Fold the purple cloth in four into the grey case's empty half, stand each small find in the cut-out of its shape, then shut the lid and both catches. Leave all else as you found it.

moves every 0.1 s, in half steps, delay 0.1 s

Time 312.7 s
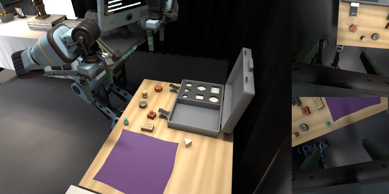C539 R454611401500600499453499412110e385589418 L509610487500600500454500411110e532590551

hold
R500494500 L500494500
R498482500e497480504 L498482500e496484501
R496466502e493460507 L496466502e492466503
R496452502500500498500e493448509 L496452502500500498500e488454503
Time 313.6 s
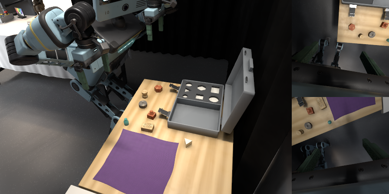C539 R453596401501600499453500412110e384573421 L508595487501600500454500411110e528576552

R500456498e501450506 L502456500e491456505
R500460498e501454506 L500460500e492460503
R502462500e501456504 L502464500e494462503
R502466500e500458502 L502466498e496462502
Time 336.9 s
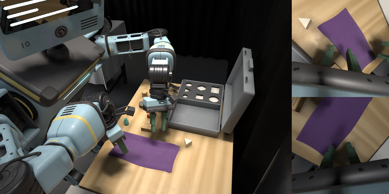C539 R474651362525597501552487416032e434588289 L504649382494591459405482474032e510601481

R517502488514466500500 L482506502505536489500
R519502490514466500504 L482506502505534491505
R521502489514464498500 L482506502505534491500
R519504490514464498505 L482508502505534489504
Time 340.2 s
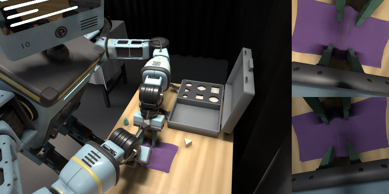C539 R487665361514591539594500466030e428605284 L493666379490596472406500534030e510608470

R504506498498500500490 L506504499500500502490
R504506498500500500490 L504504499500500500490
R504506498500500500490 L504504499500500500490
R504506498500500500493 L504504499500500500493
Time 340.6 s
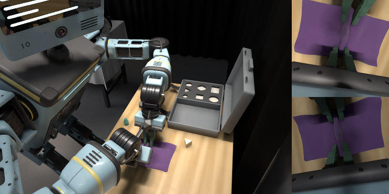C539 R488665361514591539594500466011e429605284 L494666379490596472406500534011e510608470

R504506499498500500494 L504504499500500500494
L504504499
hold
R500506498
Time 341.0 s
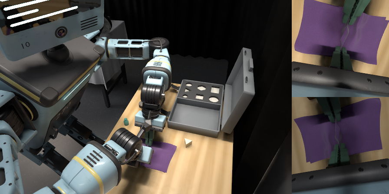C539 R488665361514591538594500466004e429605284 L495666379490595472406500534003e510608470

hold
R500502498 L502500500e500492498
R500484498 L502482500e500480498
R500460498 L504456499
R502436500 L502434502
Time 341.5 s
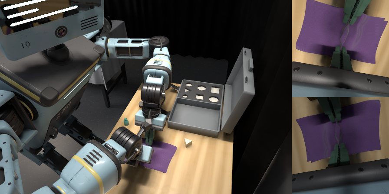C539 R488661360514591538594500466004e429603284 L495662379490595472406500534003e510605470

R504424499e500462502 L504424499
R510418497499500496500e498458502 L508418499499500496500
R514414496497500492500e498456502 L512414497499500492500
R518412496497500490500e501458508 L516410496497500490500
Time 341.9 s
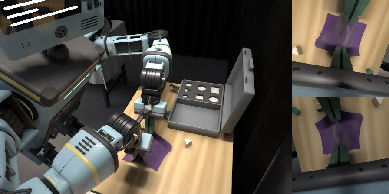C539 R490644360517591537594497466004e428594285 L497645378493596471406503534003e510596470

R520414497497500490500e503460510 L520414497497500490500
R518430498497500492500 L518428498497500492500
R512452497497500494500 L512452498499502494500
R508474497 L506474497
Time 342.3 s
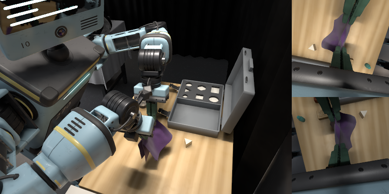C539 R494629359522591536593491466004e428588286 L500629378498595469407509534003e508588470

R502490500 L502490498500500498500
hold
hold
hold
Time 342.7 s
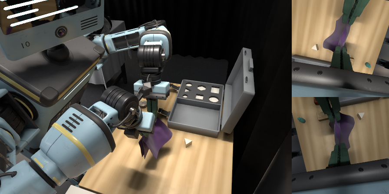C539 R494627359522591536593490466004e429587286 L500628377499595469407510534003e508587470

hold
hold
hold
hold
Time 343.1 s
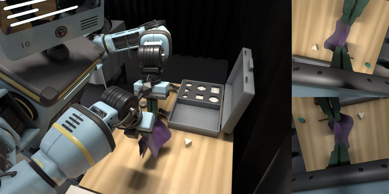C539 R494627359522591536593490466004e429587286 L500628377499595469407510534003e508587470

hold
hold
hold
hold
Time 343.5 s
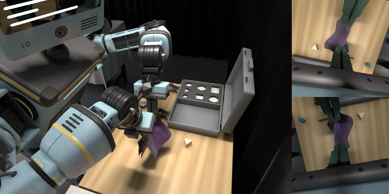C539 R494627359522591536593490466004e429587286 L500628377499595469407510534003e508587470

hold
hold
hold
hold
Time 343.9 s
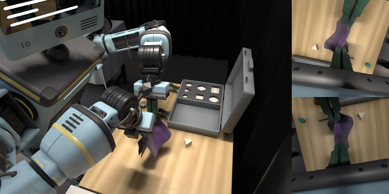C539 R494627359522591536593490466004e429587286 L500628377499595469407510534003e508587470

hold
hold
hold
hold
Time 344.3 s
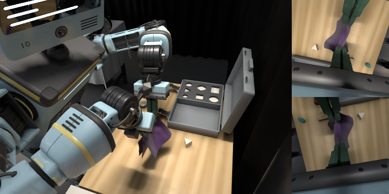C539 R494627359522591536593490466004e429587286 L500628377499595469407510534003e508587470

hold
hold
hold
hold
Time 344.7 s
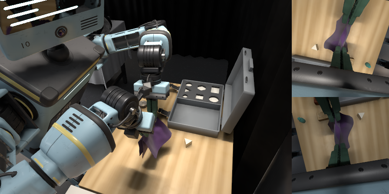C539 R494627359522591536593490466004e429587286 L500628377499595469407510534003e508587470

hold
R524494517497500492500 L525494519497500492500
R549486536494500485500 L549488536494500485500e498490551
R569484554491498479500 L571484553492500481500
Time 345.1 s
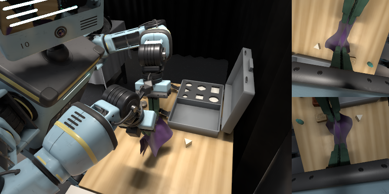C539 R499626363527590534593485466004e433586289 L505627381504594467407516534003e508586475

R580486560491498477500e559480555 L582484560491500479500
R585490564494500481500e560478563 L587490564494498481500
R585494564496500484500 L585496564496498484500
R587498566496500484500 L585500564496500486500
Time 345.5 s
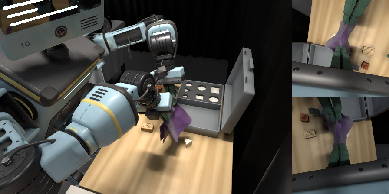C539 R517624376539587529590471468004e446582302 L523625394517591463410530532003e507588490

R587502566496500484500 L587500564496500486500
R587502566494500485500e551498580 L587502566494498487500
R587502564494500485500e547498585 L587502564494498487500e484514550
R587502564496500484500e543504587 L586504562494500487500e485512544
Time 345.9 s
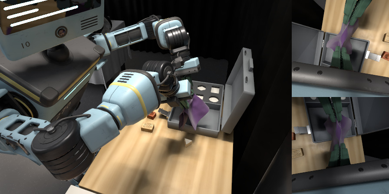C539 R536624390547584526587461470004e458583320 L542625408526588459413540531003e505592502

R588506559496500484500 L588506557496500484500e488512536
R594518538496500486500 L594520538496500486500
R597528516496500486500 L595530514496500486500
R588544497497500488500 L586546493497498490500
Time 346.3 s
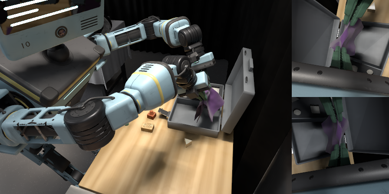C539 R555628398555580524583452471004e465588337 L562629416534583456418549530003e504596505

R573556487499500490500 L572558483497498492500
R551558485 L546560484
R523552493499500496500e506530513 L519554492
R484530504e500504484 L484530504500500498500
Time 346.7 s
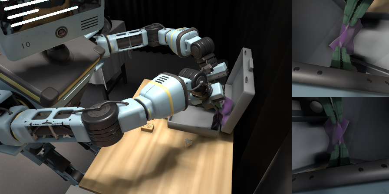C539 R566640396558578523581448472004e468597345 L573641414537582456419552529003e506602500

R451508512e493480459 L451506514
R430498519500502502500 L430498523500500500500e477492557
R422506524501500504500 L423502526501500504500
R424522524503500508500 L425518528503500508500
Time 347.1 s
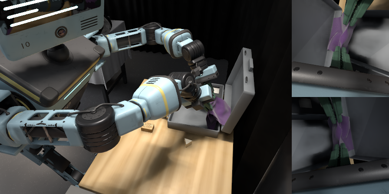C539 R553641400558578523581448472004e466593336 L560642418537582456419552529003e502602510

R430536521503500510500 L431534525503500510500
R438548518503500512500 L438546522503500510500
R446552517503500510500 L446552519503500510500
R453554514503500510500e499518490 L452554516503500512500
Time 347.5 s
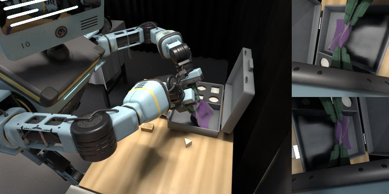C539 R540650405553581525584455470004e465595331 L546651423531585458416546530003e499605517

R459552513503500510500e499516494 L459552513503500512500
R467546510503500510500 L469548512503500508500
R475540509 L477542509503500506500
R486524504501500504500 L487524506
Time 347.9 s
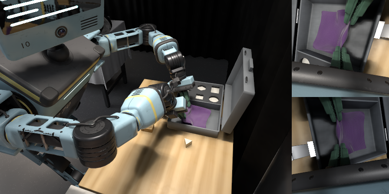C539 R532660407548584527586460469004e465599330 L539661426526588459414540531003e497608520

hold
hold
R500502500
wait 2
R500500500500500500518 L500500500500500500519
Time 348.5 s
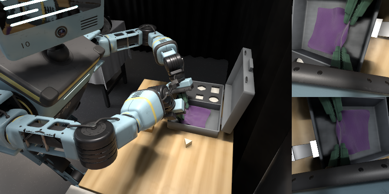C539 R532661408547584527587461469004e465600330 L538662426525588460413539531003e497609520

hold
hold
R500500500
hold
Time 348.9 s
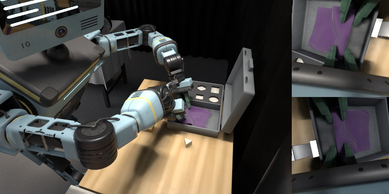C539 R532661408547584527587461469022e465600330 L538662426525588460413539531022e497609520

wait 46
R493488495 L497488504e497488506
R485472490 L493472511
R478450483498500502500 L492452513
R477436477497500508504 L491440511502500502509
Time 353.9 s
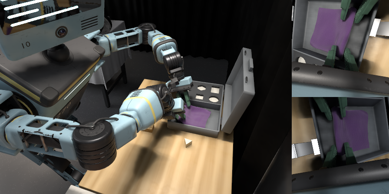C539 R530657406547584527587461469022e464596327 L537658428525588459413539531022e496606522

R471432463498502512500e482452468 L481446525507504505500
R463432448498502514509e474452457 L466466547515508508512e489486511
R451448434496502517500e467464444 L452486567522510511500e476484531
R442472423496502517505e461480432 L444502580526510513512e470480536
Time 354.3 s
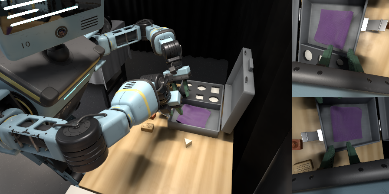C539 R523643398540588525590468469032e458587318 L532649435520592466413533537043e492602526

R441486415498502516500e454488427 L440508584528512513500e468486534
R438492411498502516506e450494428 L438512584528512515504
R439492413498502516500e447494432 L438512586528512515500
R439492413496502517505 L440512586528512515500
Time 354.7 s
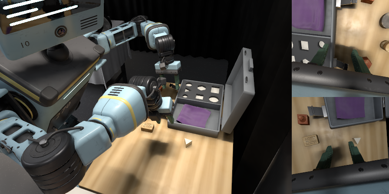C539 R509639380530593523592478468043e447585303 L520650453510598483414517549060e485600534

R437494413496502517500 L447512575526510515500
R439492413498500516505 L459510558520508512500
R438492411498500516500e435500446 L474508536513506506500
R438492411496502517505e431500448
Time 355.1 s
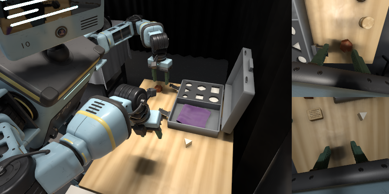C539 R496637361520596522594488468053e434585290 L510652467501600498417501556060e480601539

R439492415496502517500e434502456
R441492417498502516500e432508458
R451492432498502512500e444506469
R466496452497502508500e461504481
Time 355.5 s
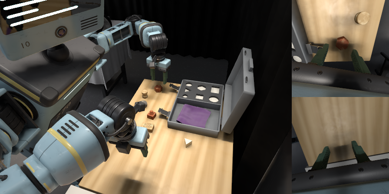C539 R483635344510598520594497467058e420586281 L509652468500600500418500557060e480601539

R483500474499500506500e478504489
R495500491501500504503e494500497
R500500498
hold
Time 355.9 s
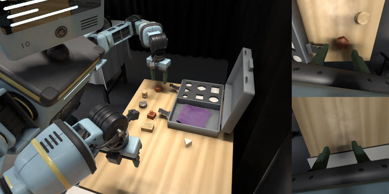C539 R479635339506598519594500466061e417587280 L509652468500600500417500556060e480601539

hold
hold
L496524501
L492550503500498500500
L492558503
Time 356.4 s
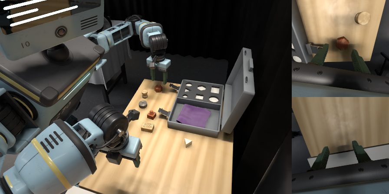C539 R479635339506598519594501466061e417587280 L508656468500600500417500556060e479602539

L496548501
L498528500
L500510500
hold
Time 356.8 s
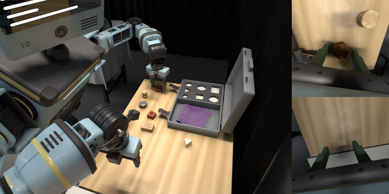C539 R479635339506598519594501466061e417587280 L508664468500600500417500556060e479604540

L500500500500500500472
hold
hold
hold
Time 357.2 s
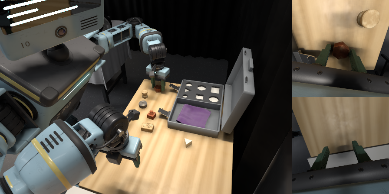C539 R479635339506598519594501466061e417587280 L508664468500600500417500556037e479604540

hold
hold
L500494500
L500468500
L502438500
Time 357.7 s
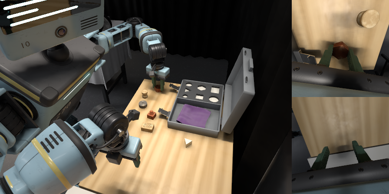C539 R479635339506598519594501466061e417587280 L508661469500600500417500556037e479604540

L510416497500496500500e507472495
L526414495500492500500e516468486
L561444488500488502500
L592482482500488502500
